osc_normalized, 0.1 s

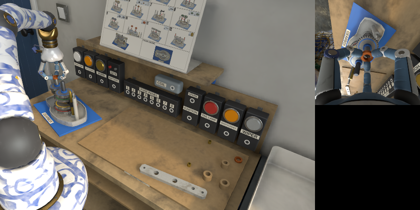R 473 425 155, -2 -1 -100, 96 -29 -1, 25, tips 0 -21 132, 17 9 132, -18 9 132. Base. Camera -122 -467 685, 72 43 -55, 54 -84 7

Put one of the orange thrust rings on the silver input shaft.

[-0.001, -0.002, -0.014, 0.000, 0.000, 0.000, 0.86, 0.000, 0.000, 0.000, 0.000, 0.000, 0.000, 0.000, 0.000, 0.000, 0.000, 0.000, 0.000]
